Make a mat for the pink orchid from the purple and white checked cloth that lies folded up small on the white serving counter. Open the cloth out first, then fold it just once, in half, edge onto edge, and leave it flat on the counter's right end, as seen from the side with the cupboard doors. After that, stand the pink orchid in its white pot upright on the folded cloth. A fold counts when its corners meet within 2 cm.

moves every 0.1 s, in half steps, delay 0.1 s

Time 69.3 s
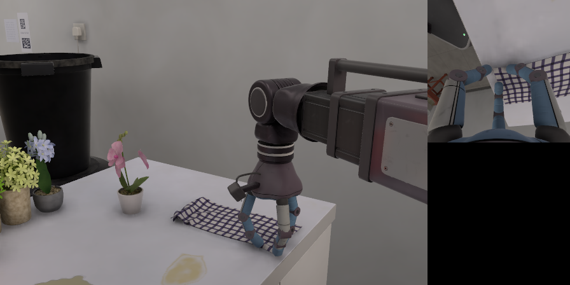C516 R525593416501600497480503598031t500479647i520511647m478513646e536532396

Rt500505500i495497500m504498500
R499500504t500505500i495497500m504498500
Rt500505500i495497500m504497500
R499500504t500505500i495497500m504497500
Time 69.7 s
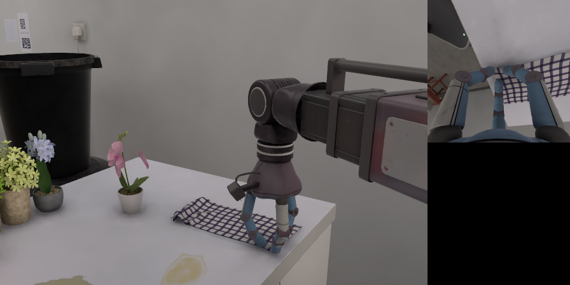C516 R525593417501600497480503598019t500485647i514508647m483510647e536532396

Rt500505500i495497500m504497500
R499500504t500505500i494497499m504498500
Rt500505500i494497499m505498500
R499500504t500505500i494497500m505498500
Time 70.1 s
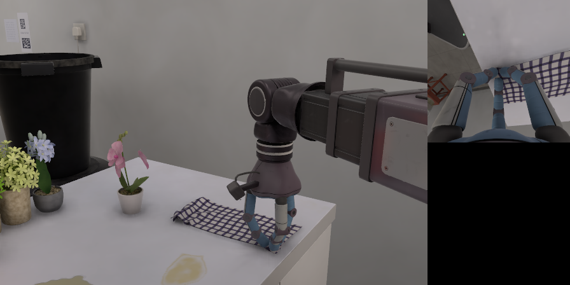C516 R525593417501600497480503598007t500491647i508505647m487507647e536532397

R499500504t500505500m505497500
Rt500505500i495497500m505497500
R499500504t500506500i494496499m505497500
Rt500507499m505497500
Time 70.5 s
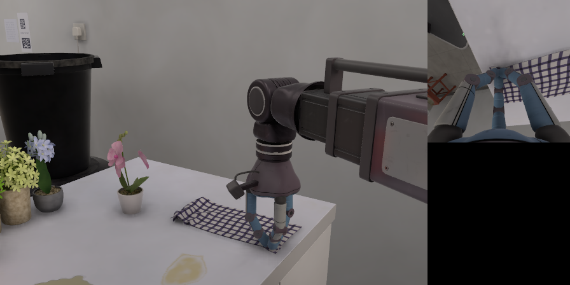C516 R525593418501600497480503598000t500494648i506503648m492505648e536532398

Ri497498498m506496499
R501502502t500505498m507496499
Rt500508496i492496496m506496497
Rt500513493i486492492m511493492
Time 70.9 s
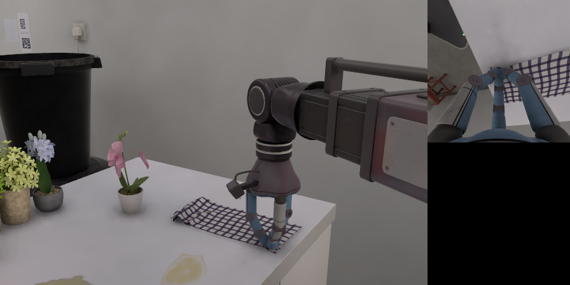C516 R525593418501600497480503598000t500494649i506504648m494504649e536532398

Rt500518490i480488487m517490487
R501494502t500519489i478487485m519489486e500492500
R501482504e501480502
R501474502e501472502
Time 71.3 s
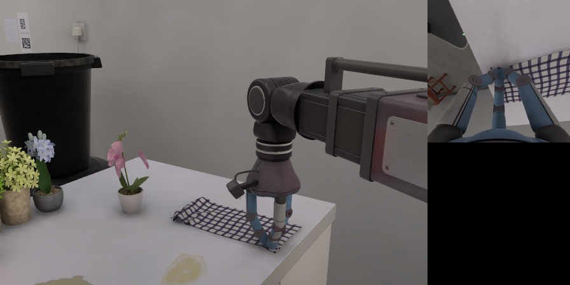C516 R525592418501600497480503598000t500495649i505504649m494504648e536531398

R500476500e500478500
hold
hold
hold
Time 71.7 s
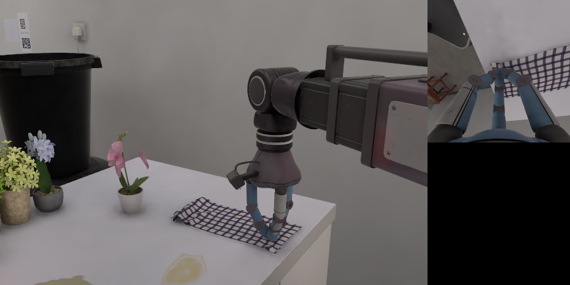C516 R525589418501600497480503598000t500495649i505504649m494504648e536528398

Rt500501498i498498498m502498499
hold
hold
Rt500504497i495497497m505497497
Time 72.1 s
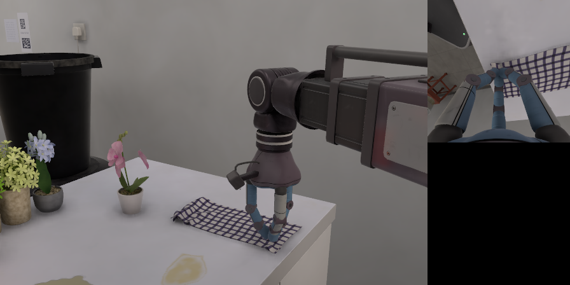C516 R525589418501600497480503598000t500493648i507504649m493504648e536528398

hold
Rt500505498
Rt500506498i494496497m506496497
hold
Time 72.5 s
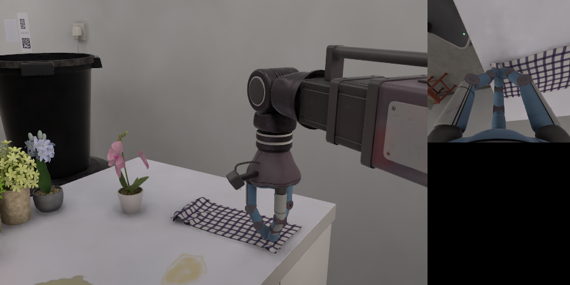C516 R525589418501600497480503598000t500493648i507504648m494504648e536528398

Rt500505497i495497497m505497497
Rt500504498m504497498
R498500501500498500500i496497498m504498498
R492500501499486503500t500497499i501501499m498501499
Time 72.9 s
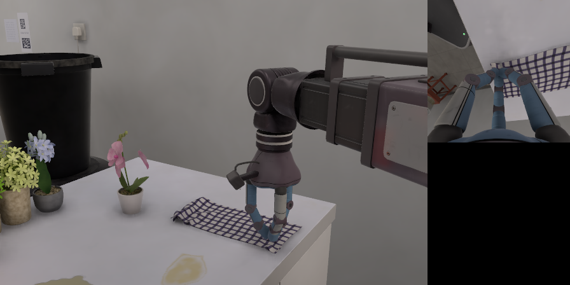C516 R525589418501600497480503598000t500493648i507504648m493504648e536528398

R484500501499472504500t500486499i512506499m488507499
R477500501500462506500t500482499i518510499m482510499
R477500501500462506500t500481499i517510499m483510499
R485500501499472504500
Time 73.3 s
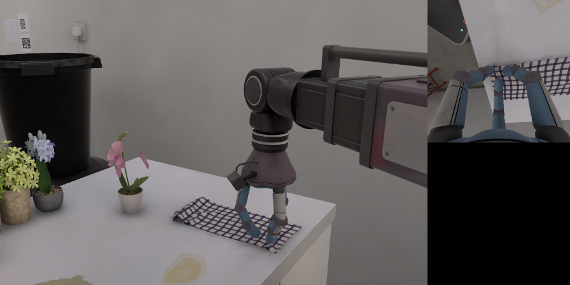C516 R521589418498600497462502592033t500476647i521512647m479512647e534528398

Rm495503500
hold
hold
hold
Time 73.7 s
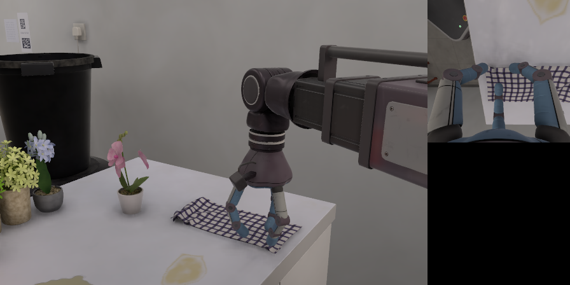C516 R521589418498600496456502590044t500470646i526515647m474515647e534528398

R500504500
R500516500e498516501
R500526500e498526501
R500528500e500528500
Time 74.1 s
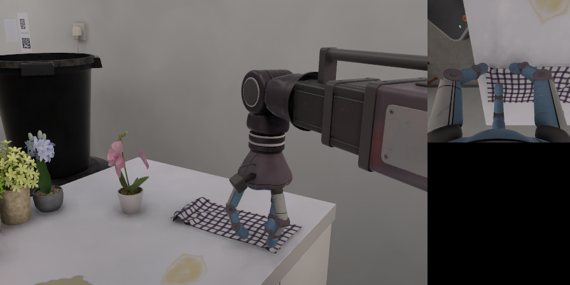C516 R521592418498600496456502590044t500470646i526515647m474515647e534530398

R500518500e500518500
hold
hold
hold
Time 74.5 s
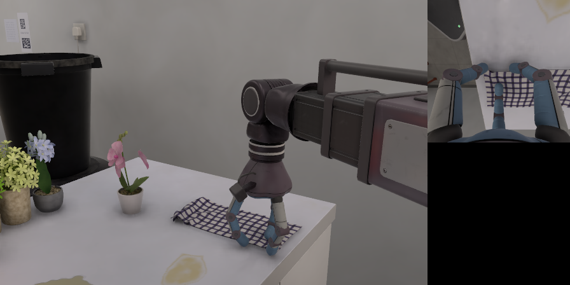C516 R521594418498600497456502590044t500470646i526515647m475515646e534532398

R501500504t500505500i496497500m503498501
R504500505
R505500509498500501500i496497500m503498500
R505500509t500505500i496498500m504498500
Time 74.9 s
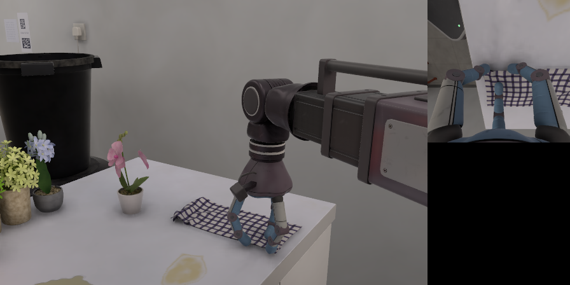C516 R521594419498600497456502590035t500474646i522513647m478513646e534532399

R506500511497500503500i496498500m503498500
R508500510495500504500t500505500i496498500m503498501
R508498510495500504500t500505500i496498500m503498501
R508498510495500504500t500505500i496498500m503498501
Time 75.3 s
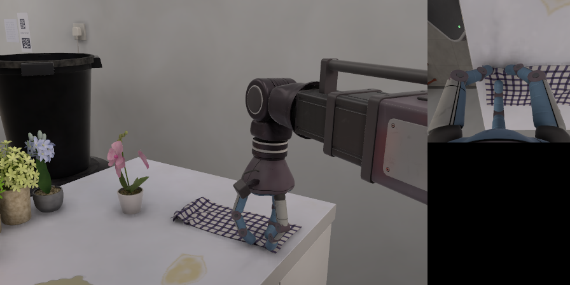C516 R522594421496600494456503590024t500480646i518510647m483510646e536532402

R508500510t500505500i495498500m503498501
R508500510496500501500t500505500i495497500m504498500
R504500507t500505500i495497500m504498500
Rt500505500i495497499m503498500
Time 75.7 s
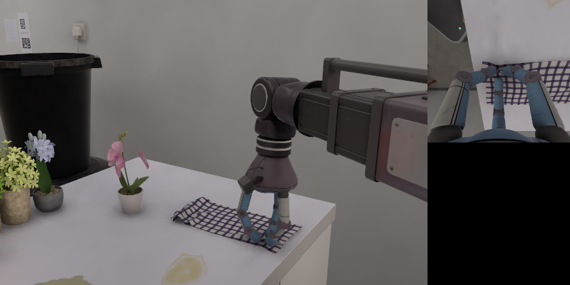C516 R523594423495600492456505590013t500486646i513508647m488507646e537532405

Rt500505500i495497499m503498500
Rt500505500i495497500m503498501
Rt500505500m504498500
Rt500505500i496497500m504498500
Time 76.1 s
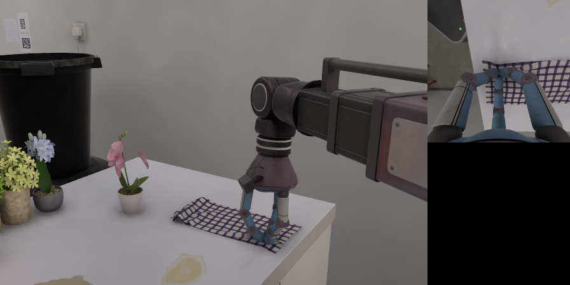C516 R523594423495600492456505590003t500492647i509505647m491505647e537532405

R500496500t500506500i494497500m505497500
R500488500t500505499i494496499m501499499e502486499
R500476500t500505497i494496496m505497497e502474499
R500468500t500510494i488493492m512493493e502468499
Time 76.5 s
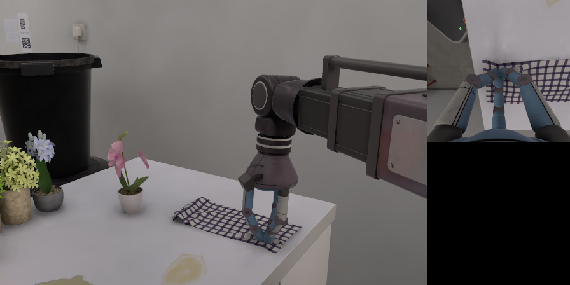C516 R523592423495600492456505590000t500494648i507504648m492505647e537531405

R500474500t500515492i482489488m518489490e502474499
Rt500516491i481488487m518489488
hold
hold
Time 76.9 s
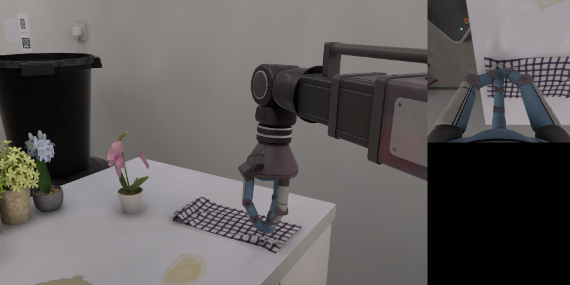C516 R523589423495600492456505590000t500495647i506504648m494504647e537527405

Rt500513492i483489488m516490489
hold
Rt500511494i486491491m513492492
Rt500504498i494496497m505497498
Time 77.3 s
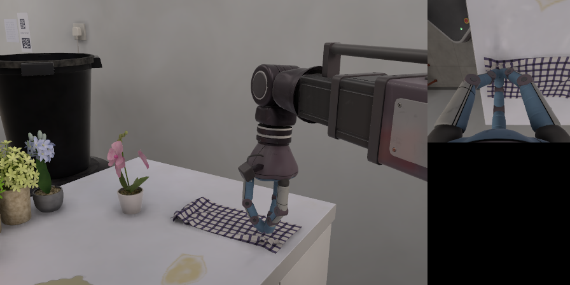C516 R523589423495600492456505590000t500495647i506504648m494504647e537527405

Rt500502498i496497497m503498498
Rt500491500i505503499m494503500
Rt500480500i518510500m482510500
Rt500477499i523514499m478513499
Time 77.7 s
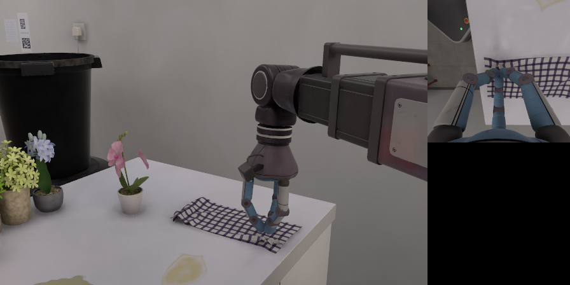C516 R523589423495600492456505590012t500486647i511507647m488507647e537527405

Rt500480500i519511500m482511500
Rt500489499
Rt500495500
hold
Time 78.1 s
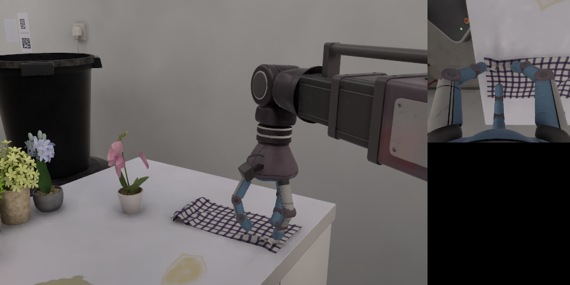C516 R523589423495600492456505590053t500466647i530518647m471518647e537527405

Ri500499499m499499499
Rm500499500
hold
hold
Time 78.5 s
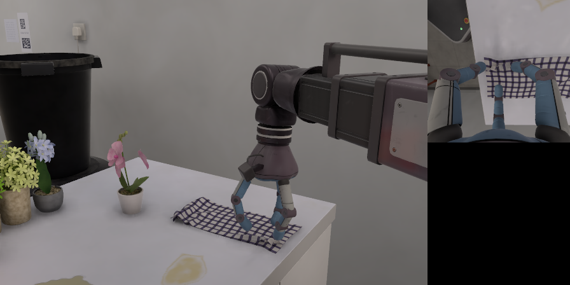C516 R523589423495600492456505590052t500466647i529517646m471517647e537527405

hold
hold
R488500496506500498500t500501500m501500500
R478500490509500495500t500504499i495498499m506497498
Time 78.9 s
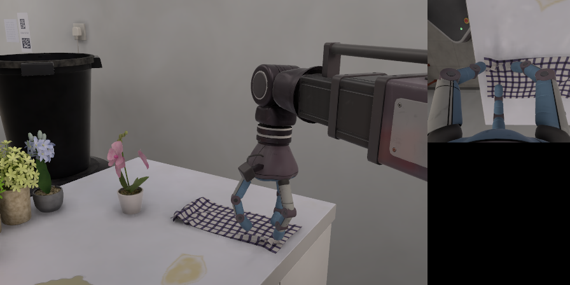C516 R523589423495600493456505590052t500466647i529517646m471517647e536527405

R478500490t500502500i499500501m502499500
R488500496t500503500i497498500m504497499
Rt500508498i491495497m509494497
Rt500501500i500499500m499500500
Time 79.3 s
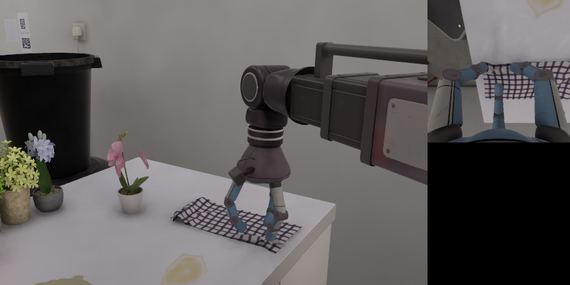C516 R520589422497600496456503590041t500471646i525514646m476513645e533527402

Ri502501501
R500502500t500496501
R500510500e499510498
R500522500e499522498
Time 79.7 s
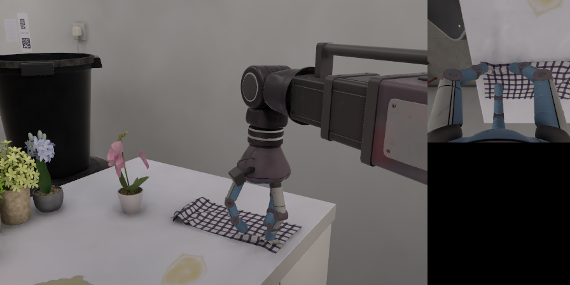C516 R520589422497600496456503590045t500469646i526515647m474515646e533528402

R500532500e499532498
R500528500e499528498
hold
hold
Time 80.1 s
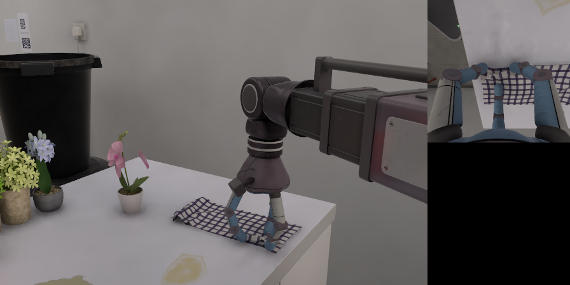C516 R520594422497600496456502590046t500469646i527515647m474515646e533532402

R500500500500500500500
Rm499501501
hold
hold
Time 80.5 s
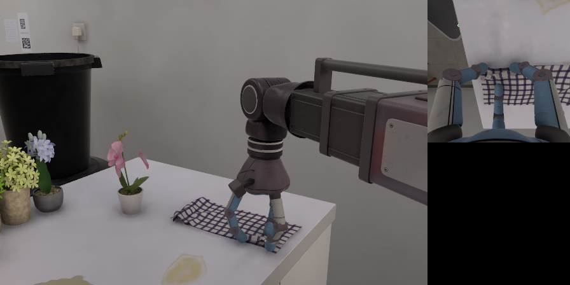C516 R520594422497600496456502590046t500469646i527515647m474515646e533532402

Rm499501501
hold
R500502500
Rm499501502
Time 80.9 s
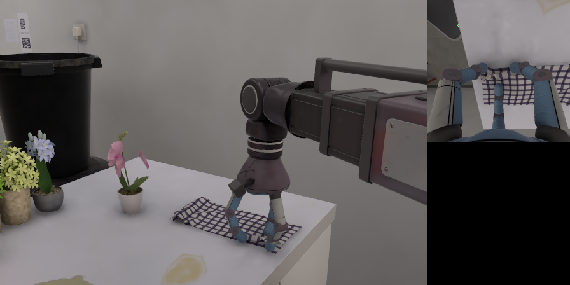C516 R520594422498600496456502590045t500469646i527515647m474515646e533532402

Rm498501502
hold
hold
Rm497502502
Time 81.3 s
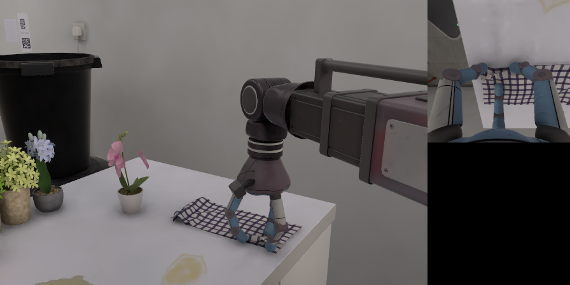C516 R521594422498600497456502590045t500469646i527515647m475515646e533532401

Rm496502502
hold
R498498501m496502503
Rm495502503
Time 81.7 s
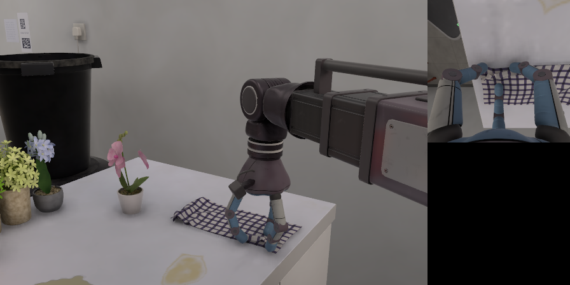C516 R520594422498600497456502590045t500469646i527515647m474515646e533532401

hold
Rm495503502
hold
hold
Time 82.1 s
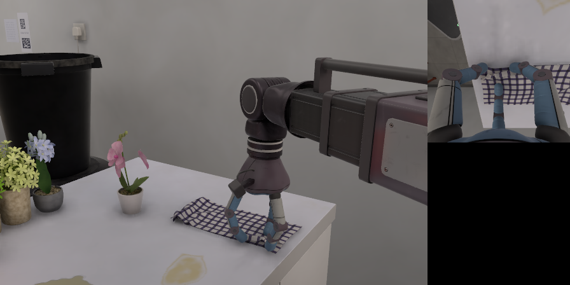C516 R520594422498600497456502590045t500469646i527515647m474515647e533532402

R501500502t500503500i497499500m502499501
R504500505497500503500t500504500i496498500m504498500
R504500507t500504500i496498500m505498500
R504500507t500504500i496497500m505498500
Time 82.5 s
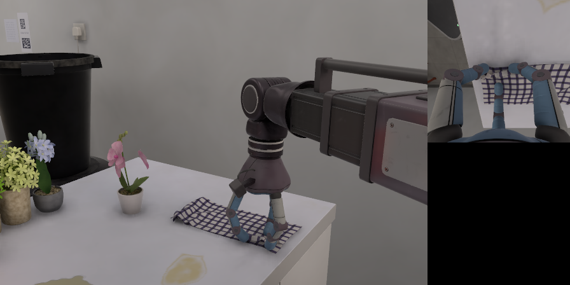C516 R521594422497600496456502590038t500473646i523514647m477513646e534532402

R504500505496500501500t500504500i496497500m504498500
R504500507t500504500i496497500m504498500
R504500507t500504500i495498500m504498500
R504500507498500501500t500504500i495498500m504498500
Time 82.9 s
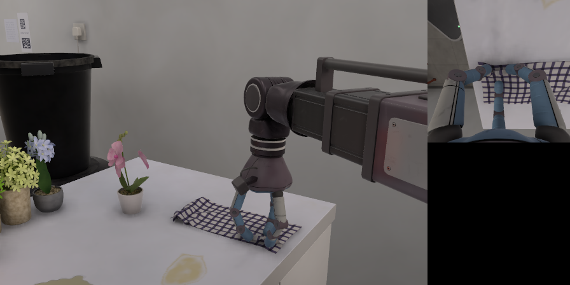C516 R522594423496600494456503590028t500478646i519511647m482511646e535532404

R504500507t500504500i495498500m503498500
R504500507497500503500t500504500i495497500m503498500
R504500507t500504500i495497499m503498500
R504500507497500503500t500504500i495497499m503498500
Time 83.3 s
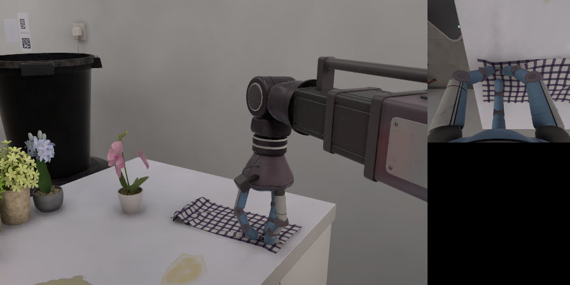C516 R522593424495600493456504590018t500482646i513508647m486508646e536532406

R504500507t500504500i495497500m504498500
R504500507496500501500t500504500m504498500
R504500507496500501500t500504500i496498500m504498500
R504500507496500501500t500504500i495497500m504498500
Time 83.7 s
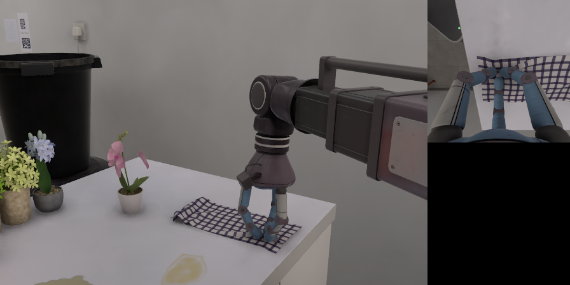C516 R523593426494599491456505590008t500487646i509505647m490506646e537532408

R504500505t500504500m504498500
Rt500505500i495497499m504497500
Rt500505500i494496499m505497500
Rt500506499m505497499
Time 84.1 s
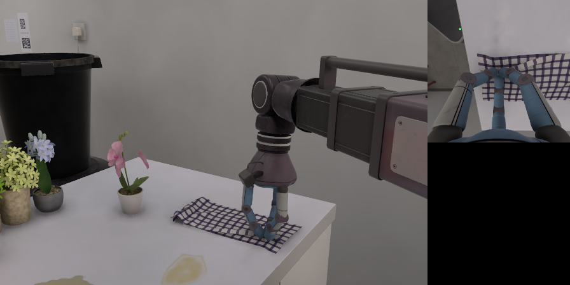C516 R523593426494599490456506589003t500490648i507504649m492505648e537532409

Rt500502499i497498498m507496499
Rt500507497i491495495m507495496
Rt500512494i485491491m514492492
Rt500517491i479488486m519489487
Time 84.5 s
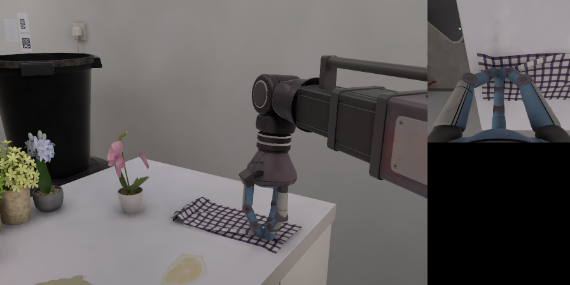C516 R524593426494599490456506589002t500490648i507504649m493505648e537532409

R500498500t500517491i478488485m519488486
R500488500e502488499
R500472500i480488486e502472499
R500462500e502464499
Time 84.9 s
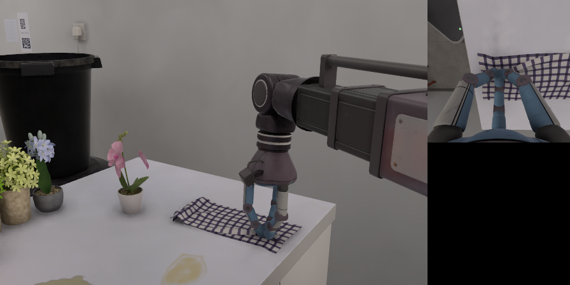C516 R524591426494599490456506589000t500491648i505504648m494504648e537530409

R500468500e502468499
hold
hold
R500500500
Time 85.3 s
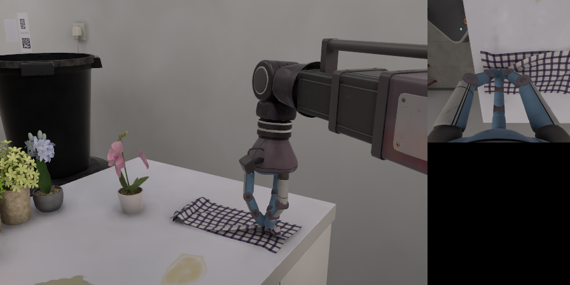C516 R524587426494599490456506589000t500491648i505504648m494504648e537526409

hold
hold
R504496505492500509500
R508492510485500518500
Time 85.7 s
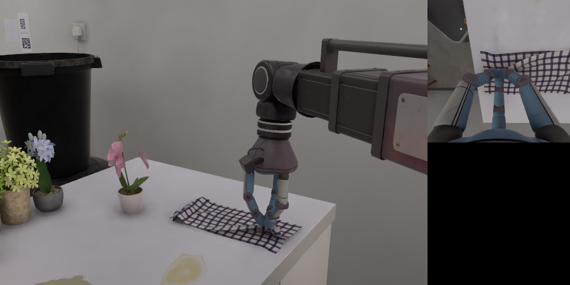C516 R524587426491599488456507589000t500491648i505504648m494504648e538526410

R511488515478500524500
R514484517478500524500
R513480515478500524500
R514478517478502524500
